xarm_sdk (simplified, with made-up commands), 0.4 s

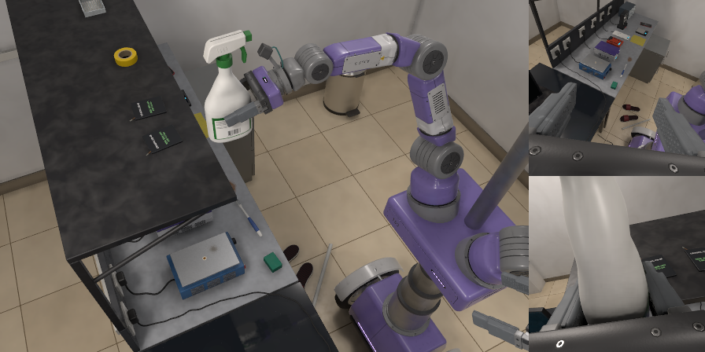R 611 -320 767, 96 -3 -27, -3 -100 0, 60. L 341 273 715, 30 -82 -49, -94 -34 -1, 94. Camera 852 386 1497, -26 -55 -80, -90 43 1
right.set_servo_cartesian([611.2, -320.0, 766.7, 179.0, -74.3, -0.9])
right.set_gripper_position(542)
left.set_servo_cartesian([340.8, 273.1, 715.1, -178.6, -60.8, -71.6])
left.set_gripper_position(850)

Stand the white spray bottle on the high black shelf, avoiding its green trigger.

right.set_servo_cartesian([658.3, -299.7, 771.0, 179.8, -74.9, 0.2])
right.set_gripper_position(470)
left.set_servo_cartesian([340.3, 273.7, 715.0, -178.5, -60.8, -71.7])
